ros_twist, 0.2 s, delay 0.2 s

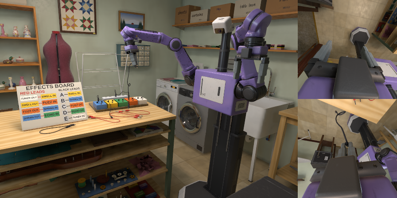R 503 -363 1293, -15 26 -95, -86 -51 0, 11. L 385 394 1303, 0 0 -100, 0 -100 0, 94. Base. Camera 1124 858 1413, -50 -82 -26, -86 51 3

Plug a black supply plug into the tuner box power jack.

right_twist: {linear: {x: 0.000, y: 0.000, z: 0.000}, angular: {x: 0.00, y: 0.00, z: 0.00}}
right_gripper: {position: 0.000}
left_twist: {linear: {x: 0.000, y: 0.000, z: 0.000}, angular: {x: 0.00, y: 0.00, z: 0.00}}
left_gripper: {position: 0.094}
cmd_vel: {linear: {x: -0.266, y: 0.000}, angular: {z: 0.01}}
